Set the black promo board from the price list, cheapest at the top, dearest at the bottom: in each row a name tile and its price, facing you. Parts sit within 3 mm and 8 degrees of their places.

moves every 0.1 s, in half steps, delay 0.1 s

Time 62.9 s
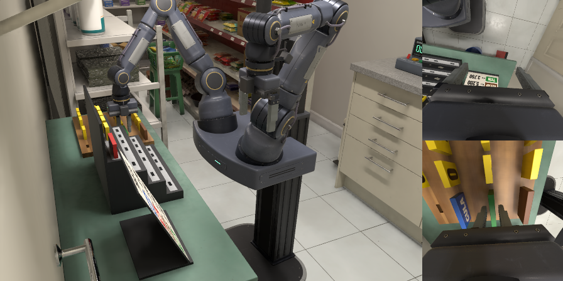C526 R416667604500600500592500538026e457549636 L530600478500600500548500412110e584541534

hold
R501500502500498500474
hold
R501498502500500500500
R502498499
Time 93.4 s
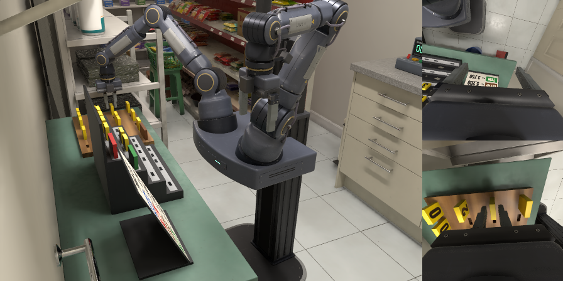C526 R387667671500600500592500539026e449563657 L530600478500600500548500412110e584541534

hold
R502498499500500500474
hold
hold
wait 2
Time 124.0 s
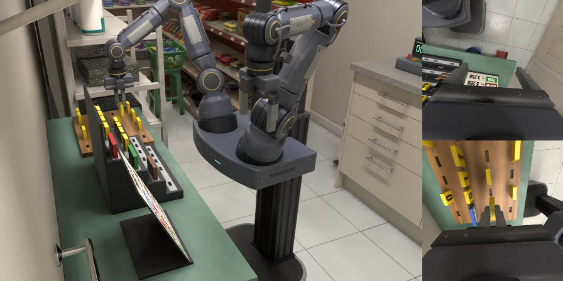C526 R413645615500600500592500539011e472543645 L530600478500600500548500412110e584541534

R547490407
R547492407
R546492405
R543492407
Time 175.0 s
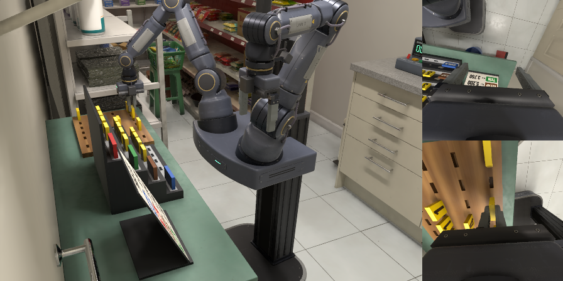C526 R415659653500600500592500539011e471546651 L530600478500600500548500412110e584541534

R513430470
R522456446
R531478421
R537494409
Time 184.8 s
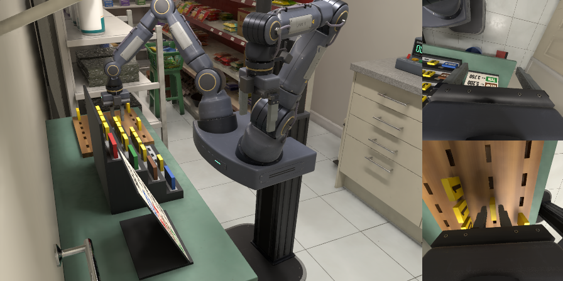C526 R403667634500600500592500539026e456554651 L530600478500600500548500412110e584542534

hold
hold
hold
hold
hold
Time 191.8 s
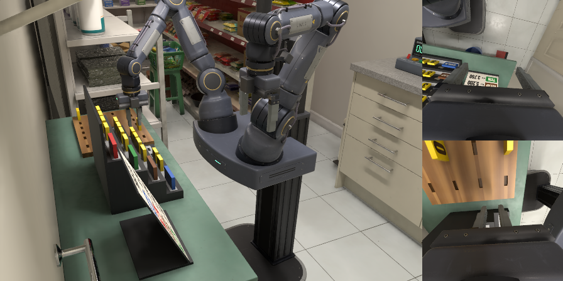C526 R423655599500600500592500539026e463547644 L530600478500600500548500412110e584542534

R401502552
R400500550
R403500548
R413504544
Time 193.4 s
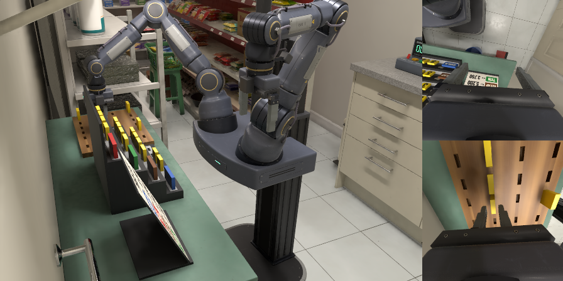C526 R391660615500600500592500539026e448559647 L530600478500600500548500412110e584541534

hold
hold
R503516500
R503532500
R501534502
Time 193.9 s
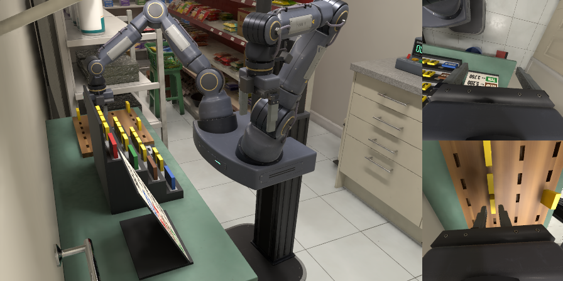C526 R391662614500600500592500539026e447560646 L530600478500600500548500412110e584541534

R501528502
hold
R503504500
hold
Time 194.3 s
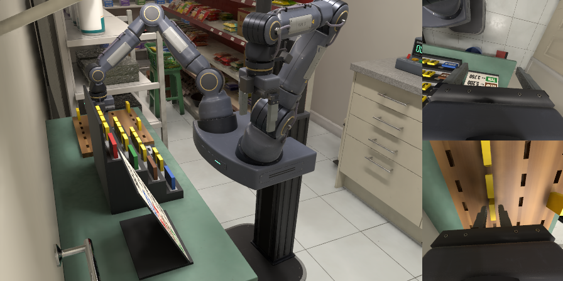C526 R391667615500600500592500539026e445561646 L530600478500600500548500412110e584541534

R502498499500500500474
hold
hold
hold
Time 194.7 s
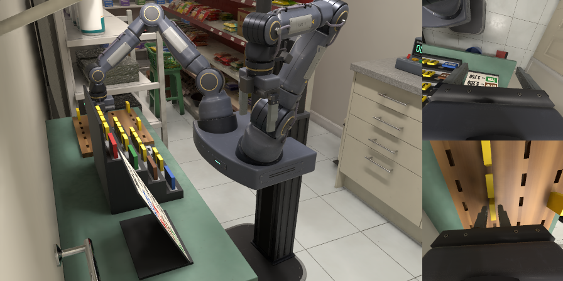C526 R391667614500600500592500539016e445562646 L530600478500600500548500412110e584541534

hold
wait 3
R501480502
R501458502
R504430499
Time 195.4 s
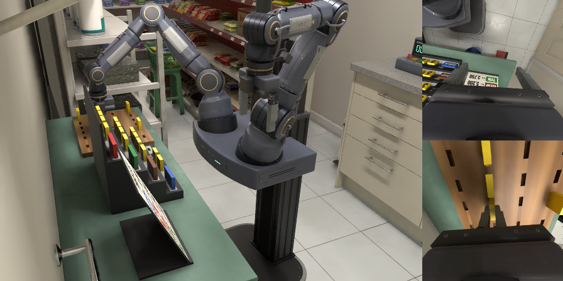C526 R391665615500600500592500539011e447560646 L530600478500600500548500412110e584541534

R512412496
R538428484
R563456470
R583480460
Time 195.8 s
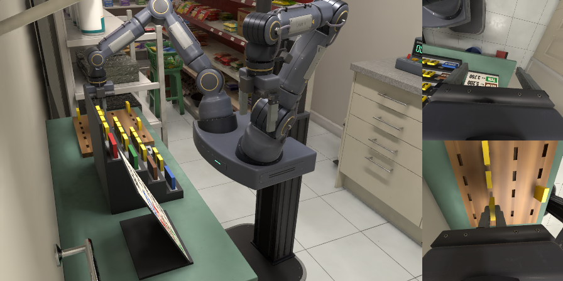C526 R396650612500600500592500539011e457552646 L530600478500600500548500412110e584541534

R595494456
R601498451
R597498452
R595500450
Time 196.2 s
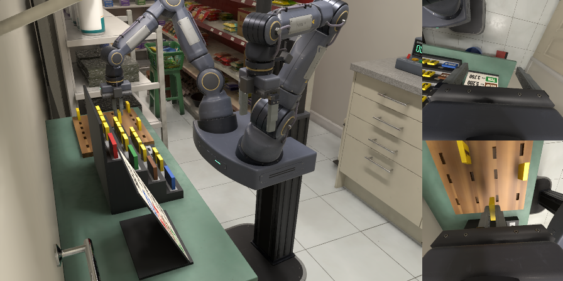C526 R416648602500600500592500539011e467546645 L530600478500600500548500412110e584541534

R593500444
R586504432
R575512423
R560520417
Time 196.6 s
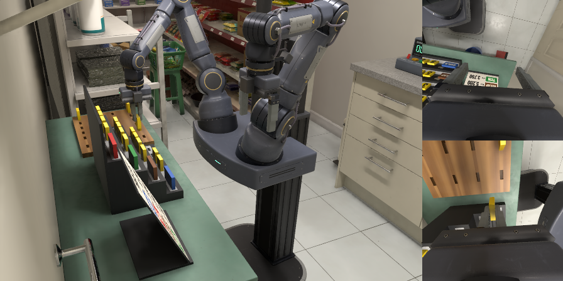C526 R436649588499600500592500539011e468544641 L530600478500600500548500412110e584541534

R551522411
R542522416
R533524427e453522445
R519526456e463520461
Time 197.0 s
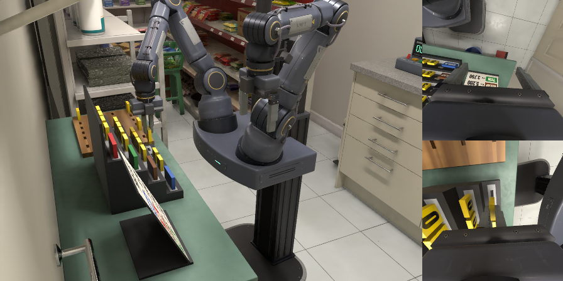C526 R445653572500600501592500539011e459547632 L530600478500600500548500412110e584541534

R506524485
R502514499
R501504502
hold
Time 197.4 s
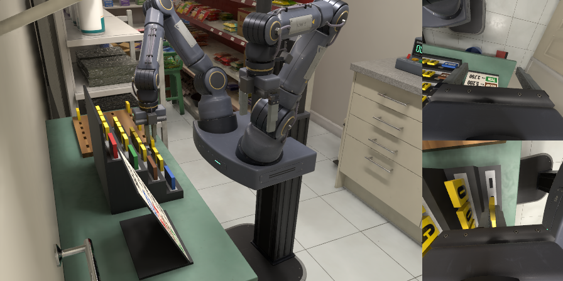C526 R448658566500600500592500539011e454550626 L530600478500600500548500412110e584541534

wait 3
R500500503
hold
R500500503
hold
hold
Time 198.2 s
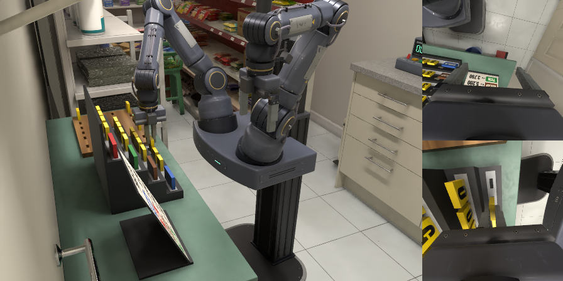C526 R447658566500600500592500539011e454550626 L530600478500600500548500412110e584541534

R501508502
R502518503
R504520502
R503518500
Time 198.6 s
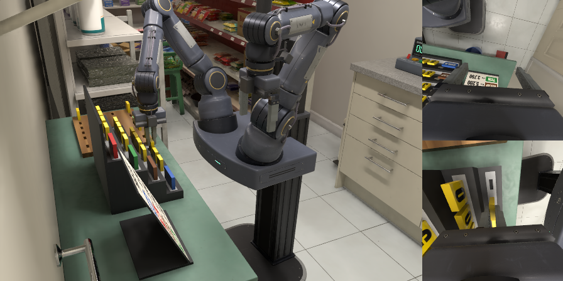C526 R448662566500600500592500539011e452551624 L530600478500600500548500412110e584541534

R501518502
R501516502
hold
R500502500
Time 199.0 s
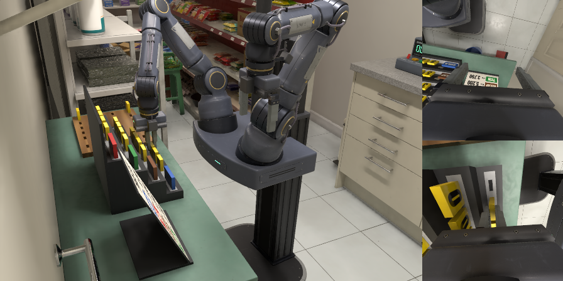C526 R448665566500600500592500539011e450552623 L530600478500600500548500412110e584541534

hold
hold
R501502502500500500515
hold
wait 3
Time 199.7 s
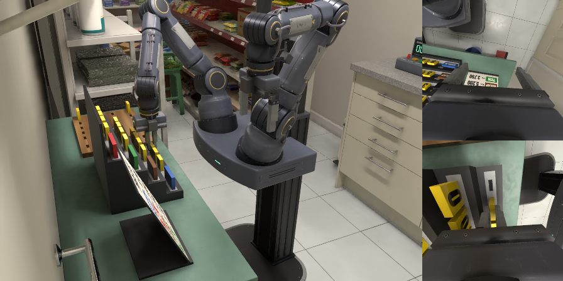C526 R448665566500600500592500539019e450552623 L530600478500600500548500412110e584541534

R500498500
hold
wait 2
R501480502
R499462506
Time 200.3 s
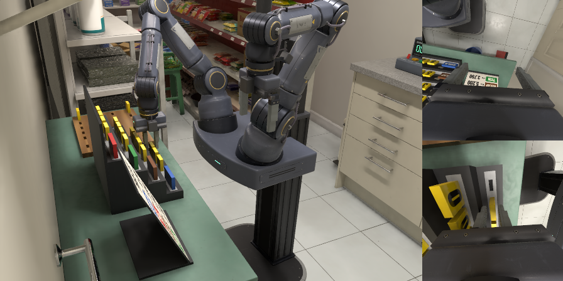C526 R448665566500600500592500539026e450552622 L530600478500600500548500412110e584541534

R494454522
R484460545
R470472570
R460488590
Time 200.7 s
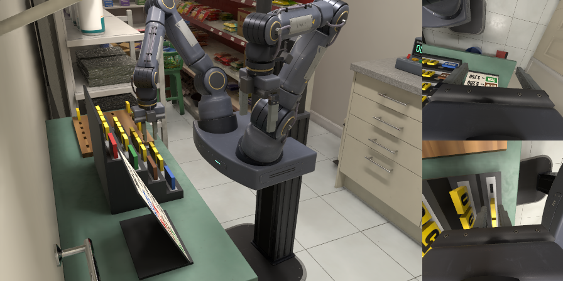C526 R445656572500600500592500539026e459547634 L530600478500600500548500412110e584541534

R451496597
R444498592
R434500585
R428500577
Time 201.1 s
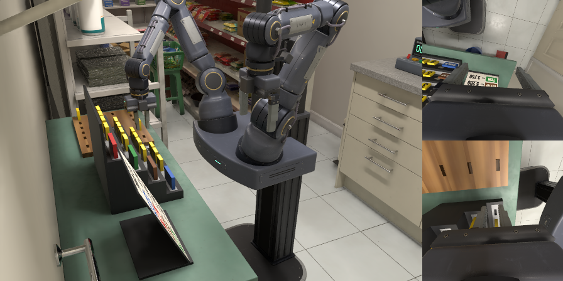C526 R433655593500600500592500539026e466546644 L530600478500600500548500412110e584541534

R422500572
R418500567
R415500567
R415500567
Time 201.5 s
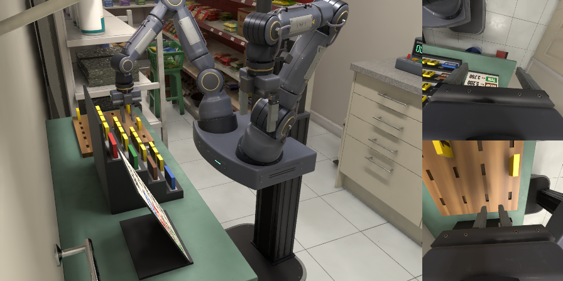C526 R415655608501600500592499539026e462549647 L530600478500600500548500412110e584541534

R418500564
R418500564
R416500564
R417500566
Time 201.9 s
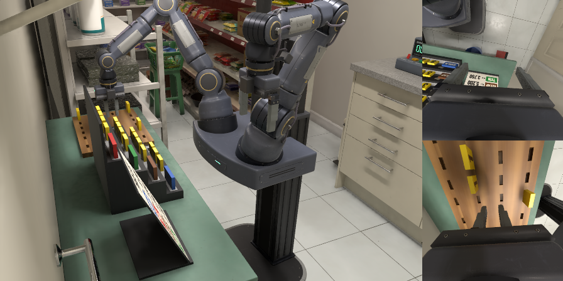C526 R399655621501600500592499539026e457553649 L530600478500600500548500412110e584541534

R415500567e460542520
R418500564
R418500564
R416500564
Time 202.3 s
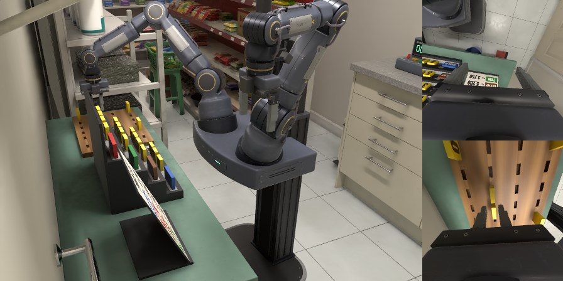C526 R378656637501600500592499539026e445565653 L530600478500600500548500412110e584541534

R414500565
R416500564
R428502557
R442506546
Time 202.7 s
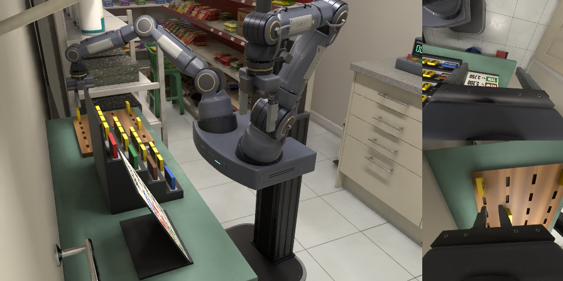C526 R359656652501600500592499539026e433581653 L530600478500600500548500412110e584541534

R467514525
R487520510
R498510501
hold
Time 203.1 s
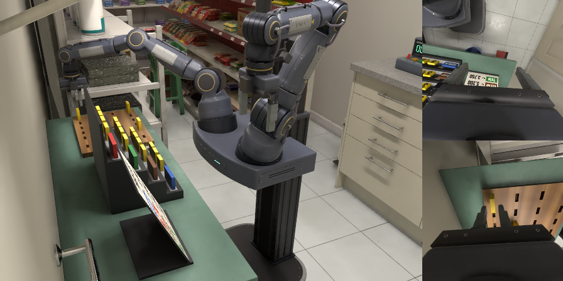C526 R353660657501600500592499539026e430588652 L530600478500600500548500412110e584542534

R502498499
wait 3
R503498498
R503496498
R503496498
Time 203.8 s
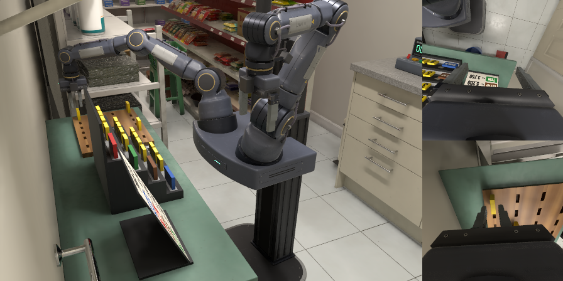C526 R353660656500600500592500539026e430587652 L530600478500600500548500412110e584542534

hold
hold
hold
R503516500
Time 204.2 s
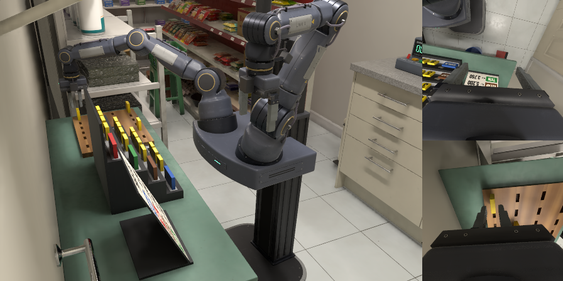C526 R353660656500600500592500539026e430587652 L530600478500600500548500412110e584542534

R503532500
R503534500
R503526500
R503512500
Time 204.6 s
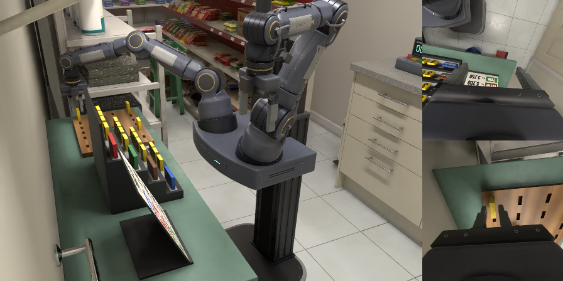C526 R353666656500600500592500539026e429589653 L530600478500600500548500412110e584542534

hold
R502498499
R502498499500500500474
hold
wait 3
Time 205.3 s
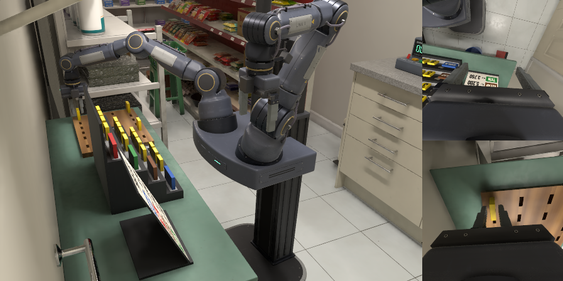C526 R353667656501600500592499539026e429590653 L530600478500600500548500412110e584542534

hold
hold
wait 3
R503480500
R503460500
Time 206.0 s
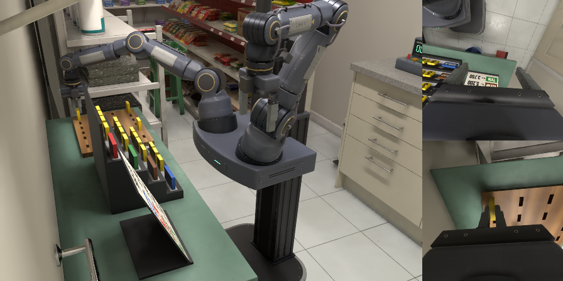C526 R353667656501600500592499539011e429589653 L530600478500600500548500412110e584542534

R503432498
R508414494
R529426478
R551452461
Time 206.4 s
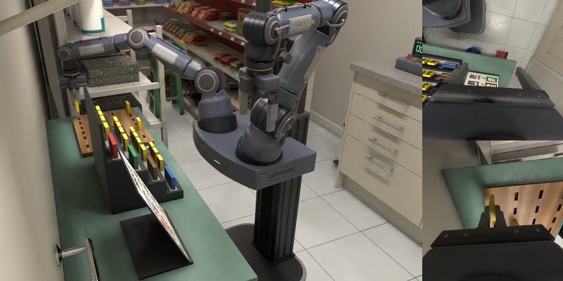C526 R353654656500600500592500539011e431584652 L530600478500600500548500412110e584542534

R570476450
R583490440
R586498435
R586500435
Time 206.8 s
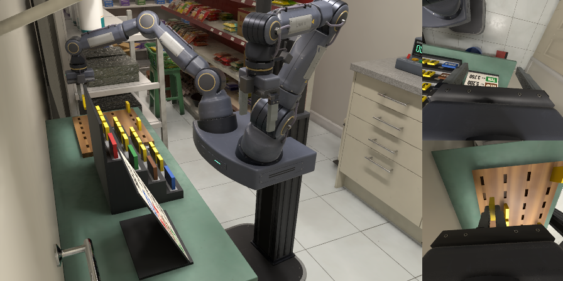C526 R367648645500600500592500539011e442568653 L530600478500600500548500412110e584542534

R586498435e550452500
R586498438
R586498438
R586498435
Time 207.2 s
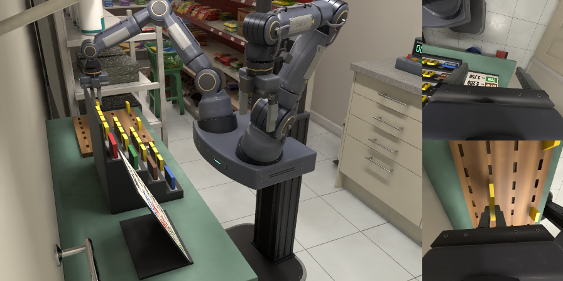C526 R388648629500600501592500539011e456554651 L530600478500600500548500412110e584541534

R584498436
R583498437
R584498436
R586498435
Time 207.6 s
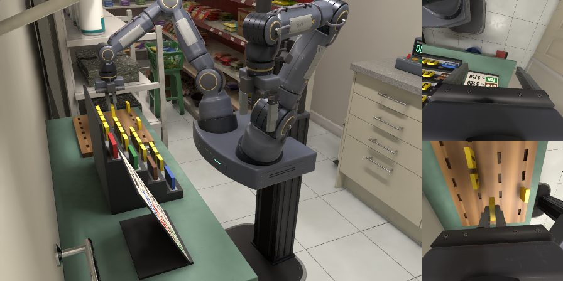C526 R404648617500600500592500539011e463549649 L530600478500600500548500412110e584541534

R584498436
R584500436
R582500433
R578502431
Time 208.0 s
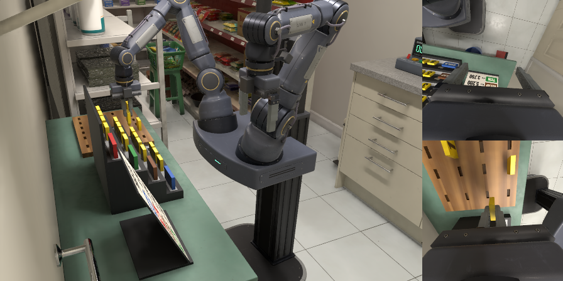C526 R423648602500600501592500539011e469545646 L530600478500600500548500412110e584541534

R570512427
R562522423
R547528427
R536530435
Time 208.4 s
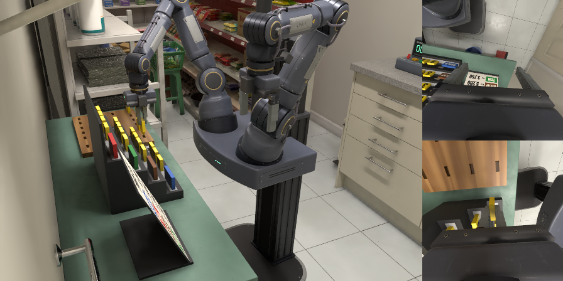C526 R438651586500600501592500539011e466545641 L530600478500600500548500412110e584541534

R520530460
R506528485498500501500
R502516499
hold
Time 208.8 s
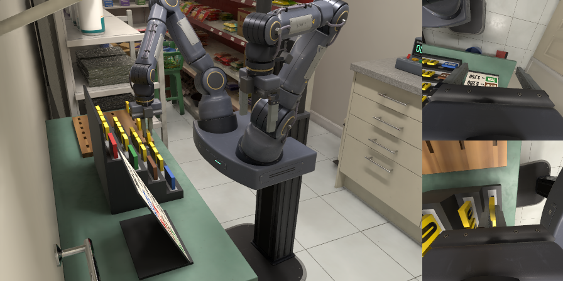C526 R443658577500600500592500539011e457548634 L530600478500600500548500412110e584541534

hold
hold
hold
R498500501
hold
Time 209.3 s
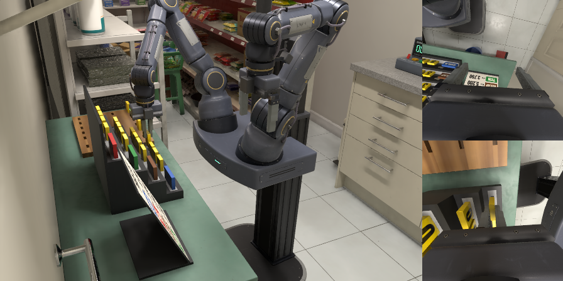C526 R443658577500600500592500539011e458548634 L530600478500600500548500412110e584541534

R500500503
hold
hold
hold
R503508500
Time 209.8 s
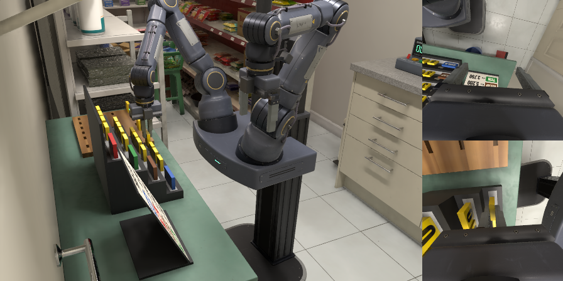C526 R443658577500600500592500539011e457548634 L530600478500600500548500412110e584541534

R504516502
R504520502e482512496
R501520502e482512496
R501518502
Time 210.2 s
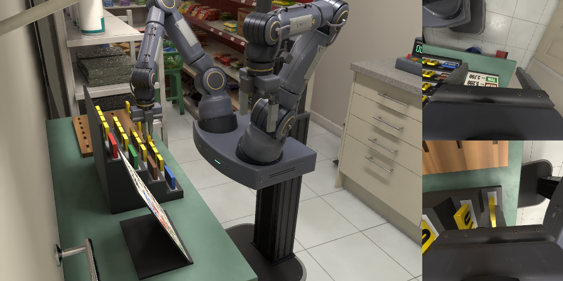C526 R443661577500600500592500539011e455549633 L530600478500600500548500412110e584541534

R501516502
hold
R501502502
hold
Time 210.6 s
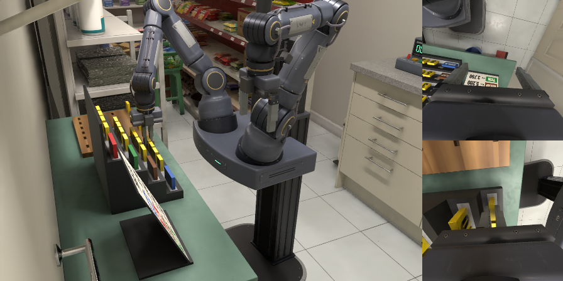C526 R443665577500600500592500539011e453551632 L530600478500600500548500412110e584541534

hold
R500500500500500500515
hold
hold
hold
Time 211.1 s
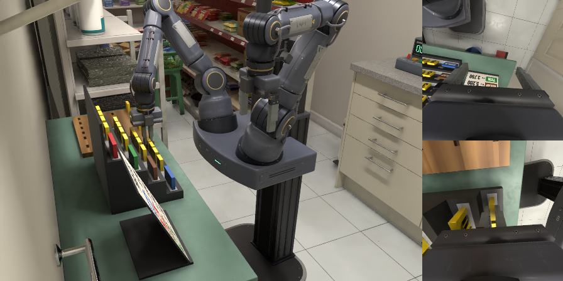C526 R443665577500600500592500539011e453551632 L530600478500600500548500412110e584541534

hold
hold
hold
hold
R503478500
